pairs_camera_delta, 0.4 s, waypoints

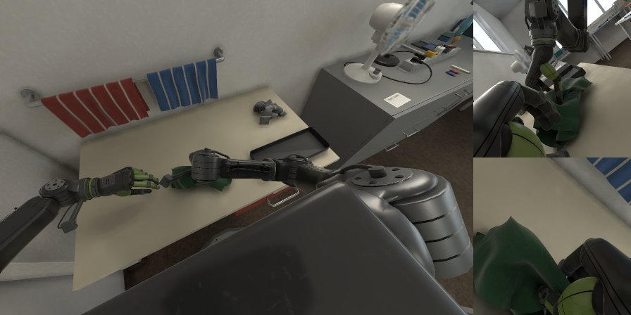R -134 56 594, -1 55 84, -42 -76 49, 0, tips 22 47 121, 19 59 127, 3 44 124, -12 52 120, -27 49 109. L -294 106 545, 58 26 77, -75 53 39, 31, tips 15 -24 124, 23 -70 126, 6 -70 125, -10 -40 66, -21 -39 60. Base. Head -26 57. Camera 1349, 0 -54 -84

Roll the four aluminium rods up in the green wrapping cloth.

R: position x=+0 y=+7 z=+9 rotation rx=+0.1 ry=+0.6 rz=-0.4 grip=+78 thumb thumb_x=-7 thumb_y=-52 thumb_z=+3 index index_x=+2 index_y=+38 index_z=-3 middle middle_x=+0 middle_y=+48 middle_z=+2 ring ring_x=-1 ring_y=+43 ring_z=+3 little little_x=-1 little_y=+43 little_z=-1 | L: position x=-1 y=+0 z=+1 rotation rx=+0.0 ry=+0.0 rz=+0.0 grip=+1 thumb thumb_x=+0 thumb_y=+0 thumb_z=+0 index index_x=+0 index_y=+0 index_z=-1 middle middle_x=+0 middle_y=+0 middle_z=+0 ring ring_x=+0 ring_y=+0 ring_z=+0 little little_x=+1 little_y=+0 little_z=+0 | base forward=+0 left=+0 turn_left=+0.0
